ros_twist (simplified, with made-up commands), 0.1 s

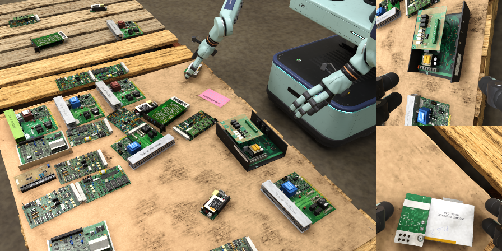R 563 -437 31, 30 -41 -86, -72 -69 7, 126, tips 0 -75 177, 15 73 178, -15 73 179. L 493 228 202, 53 -25 -81, -85 -20 -49, 109, tips 0 66 177, 15 -65 178, -15 -65 179. Camera 1312 859 980, -36 -65 -67, -88 48 1

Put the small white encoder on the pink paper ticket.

right_twist: {linear: {x: 0.000, y: 0.000, z: 0.000}, angular: {x: 0.00, y: 0.00, z: 0.00}}
right_gripper: {position: 0.107}
right_thumb: {thumb_x: 0.000, thumb_y: 0.000, thumb_z: 0.000}
right_index: {index_x: 0.000, index_y: 0.000, index_z: 0.000}
right_middle: {middle_x: 0.000, middle_y: -0.040, middle_z: 0.000}
left_twist: {linear: {x: 0.000, y: 0.000, z: 0.000}, angular: {x: 0.00, y: 0.00, z: 0.00}}
left_gripper: {position: 0.110}
left_thumb: {thumb_x: 0.000, thumb_y: 0.000, thumb_z: 0.000}
left_index: {index_x: 0.000, index_y: 0.000, index_z: 0.000}
left_middle: {middle_x: 0.000, middle_y: 0.000, middle_z: 0.000}
